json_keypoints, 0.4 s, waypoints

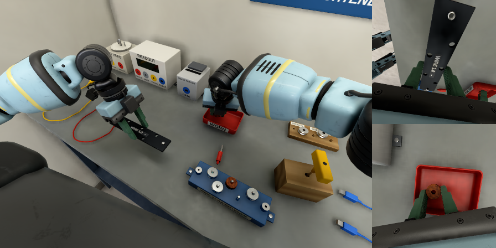R 624 73 37, 34 6 -94, 17 -99 0, 29. L 417 272 90, -7 -34 -94, 98 -17 -1, 43. Base. Camera 175 28 483, 61 23 -76, 36 -93 0
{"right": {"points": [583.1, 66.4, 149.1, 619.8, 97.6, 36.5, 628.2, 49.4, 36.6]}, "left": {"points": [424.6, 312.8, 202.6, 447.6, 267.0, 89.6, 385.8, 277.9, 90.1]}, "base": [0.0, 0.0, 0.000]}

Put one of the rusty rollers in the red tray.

{"right": {"points": [584.7, 65.9, 131.6, 619.2, 104.2, 18.6, 630.2, 41.2, 18.7]}, "left": {"points": [424.4, 312.8, 203.2, 441.7, 268.0, 90.3, 391.5, 276.9, 90.6]}, "base": [-0.1, 0.0, 0.000]}
